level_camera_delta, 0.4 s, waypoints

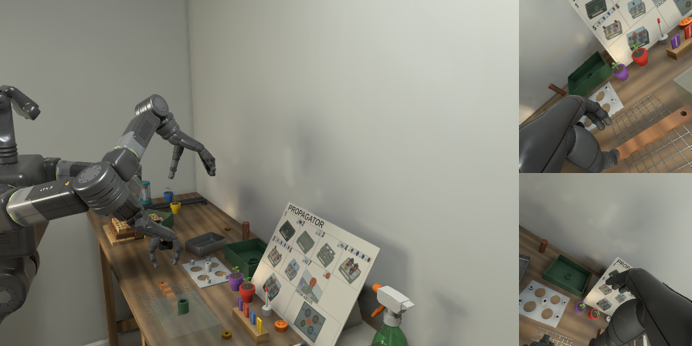R -208 331 1298, 0 100 0, 93 0 37, 96, tips 15 -12 123, 21 106 124, 4 106 125, -13 107 122, -28 104 102. L -297 606 1272, -1 100 1, -88 0 -47, 38, tips 15 -20 125, 24 -74 126, 6 -73 126, -10 -40 66, -21 -39 60. Base. Camera 713, 0 25 97, 100 1 0

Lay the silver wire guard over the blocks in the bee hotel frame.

R500500500t500500500 L519536461499500499499t500500500i500500500m500500500r500500500l501501500 B500500500
